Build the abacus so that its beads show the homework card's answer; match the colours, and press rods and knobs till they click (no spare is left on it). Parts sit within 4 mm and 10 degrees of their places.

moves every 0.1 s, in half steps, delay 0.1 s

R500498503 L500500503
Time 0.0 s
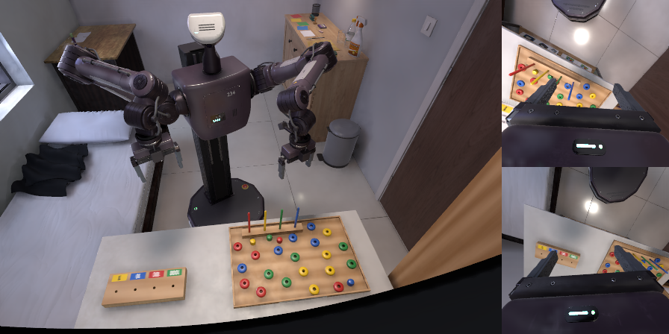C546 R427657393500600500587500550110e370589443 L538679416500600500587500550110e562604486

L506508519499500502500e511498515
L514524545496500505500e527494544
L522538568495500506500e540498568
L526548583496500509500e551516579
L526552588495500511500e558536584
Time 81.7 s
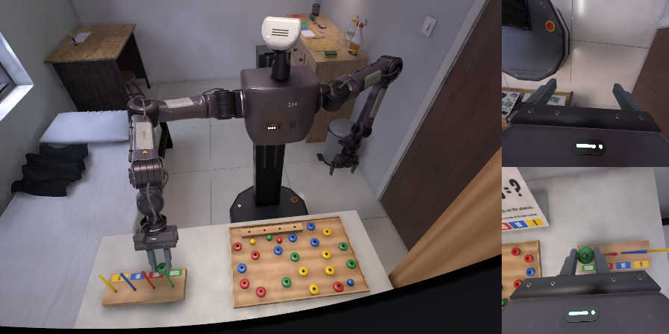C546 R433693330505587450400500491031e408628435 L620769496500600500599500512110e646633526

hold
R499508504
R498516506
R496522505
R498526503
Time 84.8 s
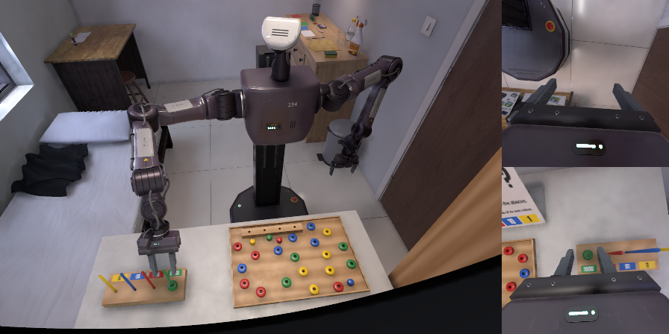C546 R433698330505587450400500491045e407633436 L620769497500600500599500513110e646633526

R571456504
R591480504
R600504505e529480467
R601518507500498500500
R600524505
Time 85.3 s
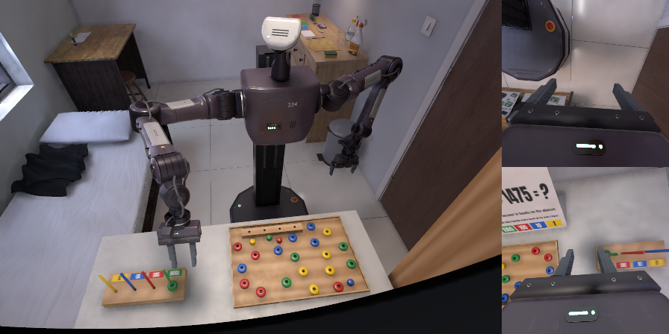C546 R456689331504587450400500491045e414627427 L620769496500600500599500512110e646634526

R600526505
R600528505
R600528505
R599528507
R599528507498498499500e562494456
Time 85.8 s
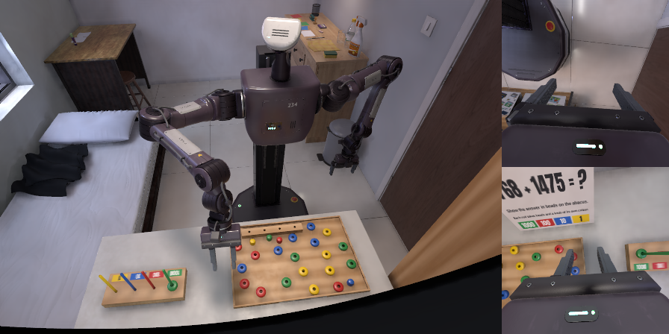C546 R481697332505587451400500490045e424626417 L620769496500600500599500512110e646633526

R599528507e570498454
R599528507
R597532506500498500500
R594536504
R588548504
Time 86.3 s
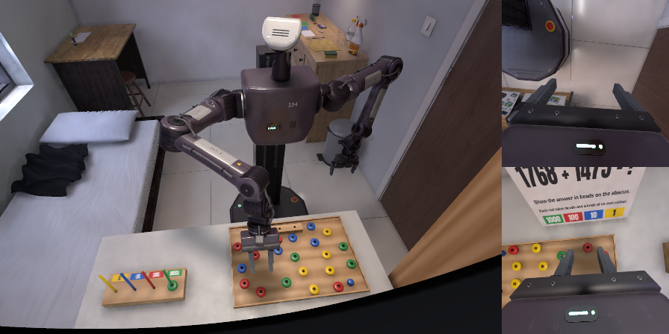C546 R511706334505587450401500489045e447628404 L621769496500600500599500512110e646633526

R577558506
R555564505
R532564503
R512550504e522522494
R500532503
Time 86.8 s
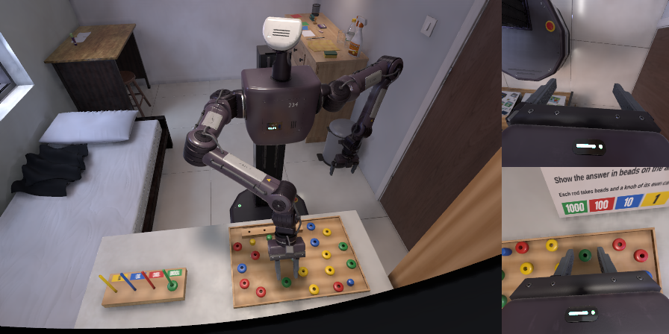C546 R528723335505587450401500489045e461637399 L621769496500600500599500512110e646633526

R497514500
R499504502
hold
hold
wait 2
R494498501
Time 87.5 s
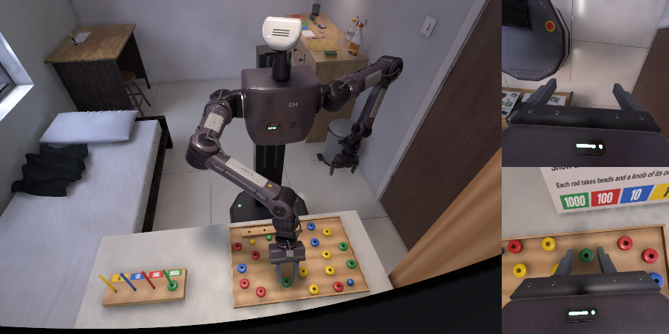C546 R528726335506587450401500489045e461638399 L621769496500600500599500513110e646633526

hold
hold
hold
R499518502
R499536502500498500500
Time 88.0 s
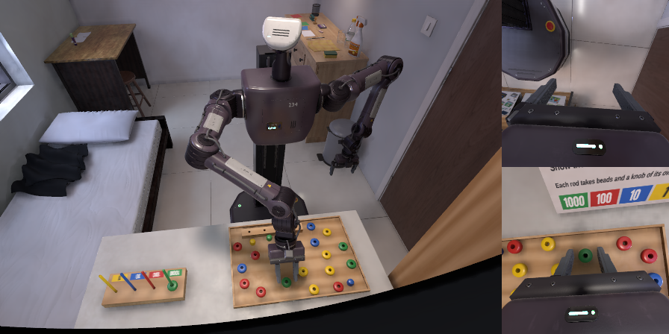C546 R527726335506586450401500489045e461637399 L621769496500600500599500512110e646633526

R497538500
R497528500
R499512502
hold
hold
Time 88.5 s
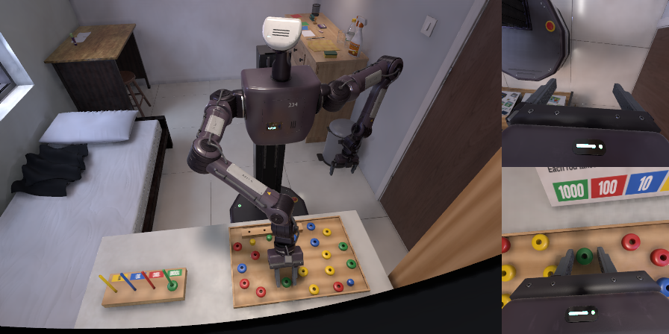C546 R527734335506587450401500488045e462642399 L621769496500600500599500512110e646633526

R499500502500500500460
R499500502500500500460
R499498502500500500460
R498498503500500500461
hold
hold
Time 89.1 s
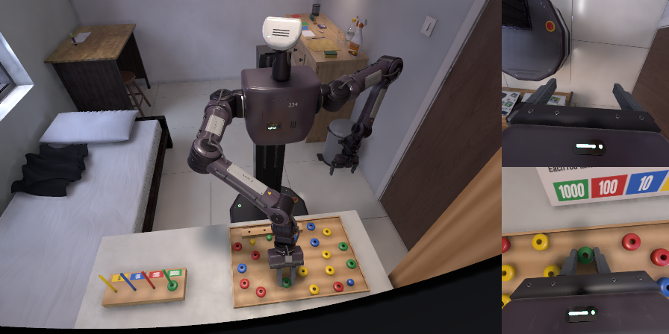C546 R527734335506587450401500488031e462642399 L621769496500600500599500513110e646633526

R493482500
R486454499
R470432501
R448422500
R432422498
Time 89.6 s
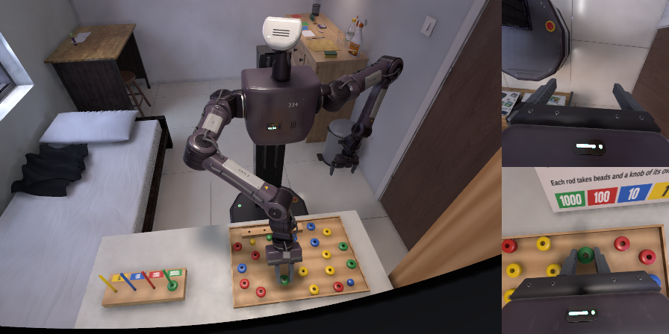C546 R524726335506587450401500488031e457637400 L621770496500600500599500512110e646633526

R422430498500502500500e437460526
R415438498
R412442498
R411446497
R408448498500502500500
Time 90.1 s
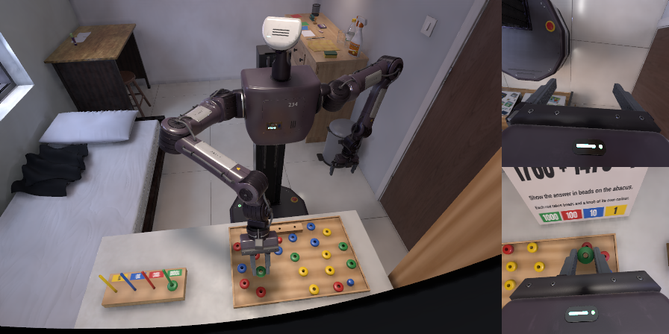C546 R503707334505586450401500489031e439628407 L621769496500600500599500513110e646633526

R406452496
R405454498
R405456498e451492544
R404458497500502500500e457492543
R404460497e461498541
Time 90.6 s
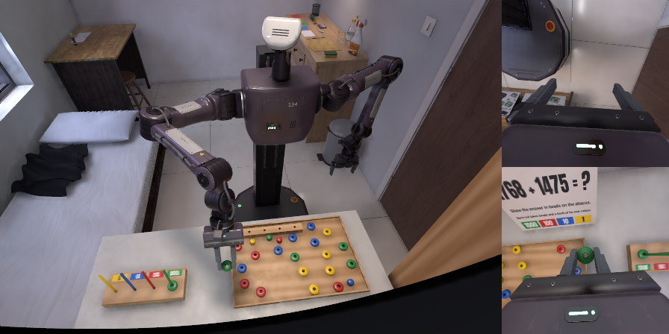C546 R477694332505586450401500489031e422625419 L621769496500600500599500512110e646633526

R404462497e465502539
R401466497e469504537
R398470498500502500500
R401482497
R406496496
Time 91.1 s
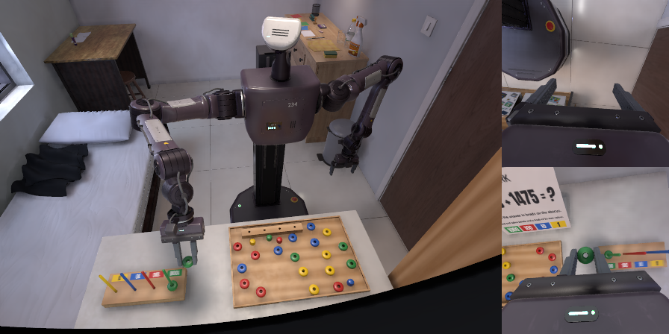C546 R447684331505586450400500491031e410627432 L620769496500600500599500512110e646633526

R424516499
R451536499500502500500
R476542500
R492534501
R500522503
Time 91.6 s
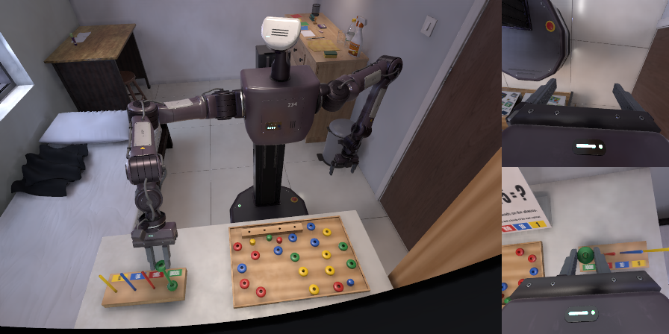C546 R432691330505587450400500492031e407631435 L620769496500600500599500513110e646633526

R500508503
R500500503
hold
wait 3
R503498502
hold
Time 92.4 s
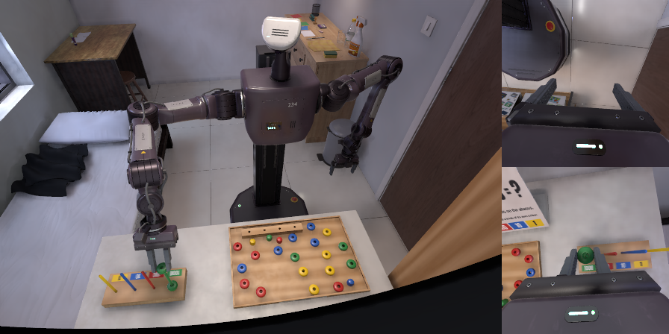C546 R432693330504587450400500492031e407632435 L620769496500600500599500512110e646633526

hold
hold
R499506504
R498516506
R498520503
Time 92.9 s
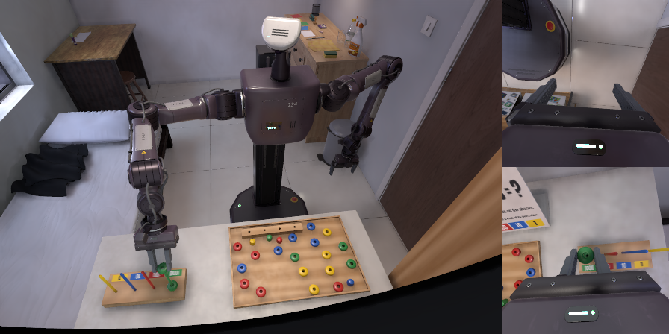C546 R433694330504587450400500492031e407632435 L620769496500600500599500512110e646633526

R499522502
R500530503
R500542503e501502498
R502560501e502508494
R502574501
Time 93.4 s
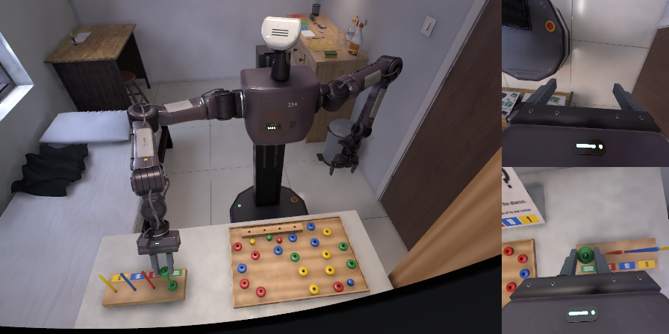C546 R432702330504587450400500492031e407633435 L620769496500600500599500512110e646633526

R500582503
R500576503
R500554503
R500532503
R500512503
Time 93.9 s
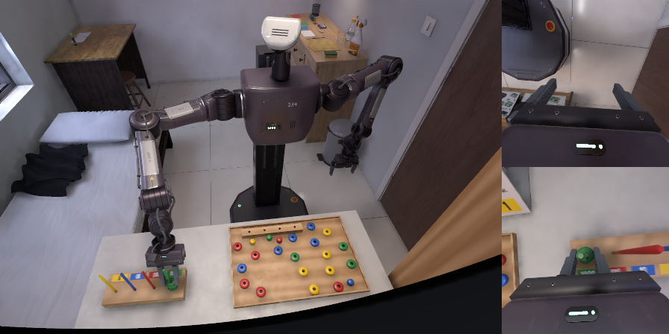C546 R432723330504587450400500492031e408639433 L620769496500600500599500512110e646633526

hold
R502498501
hold
R502498501500500500515
R500498503500500500513
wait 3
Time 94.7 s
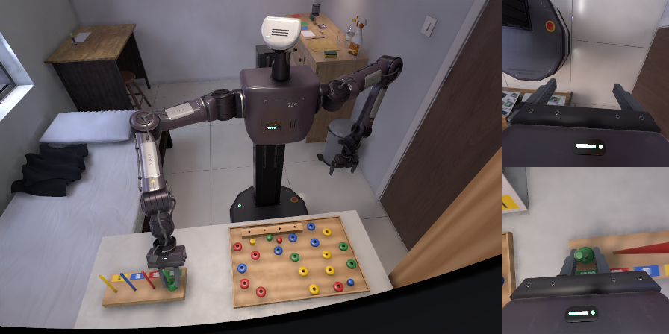C546 R432724330504587450400500492033e408639433 L620769496500600500599500513110e646633526

hold
R500494500
R500468500
R500438500
R500414503
